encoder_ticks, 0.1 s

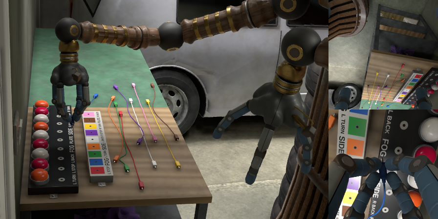R joints 33 62 -64 70 69 -97 64, 812 -198 137, -5 26 -97, 81 -55 -19, 18, tips 0 -18 179, 17 0 179, 1 20 179, -20 -1 179. L joints 99 97 -84 143 -75 78 102, 395 368 322, 5 -20 -98, 53 83 -15, 195, tips 0 110 179, 110 0 179, 0 -110 179, -110 0 179. Torso joints 452. Base. Camera 892 1336 885, -23 -88 -42, -97 21 10
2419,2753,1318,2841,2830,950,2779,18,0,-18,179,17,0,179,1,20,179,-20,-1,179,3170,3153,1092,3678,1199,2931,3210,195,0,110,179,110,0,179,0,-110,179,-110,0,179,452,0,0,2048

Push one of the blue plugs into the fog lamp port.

2420,2753,1318,2842,2830,949,2779,3,0,-17,179,18,0,179,-5,10,174,-11,7,175,3170,3153,1092,3678,1199,2931,3211,195,0,110,179,110,0,179,0,-110,179,-110,0,179,452,0,0,2048
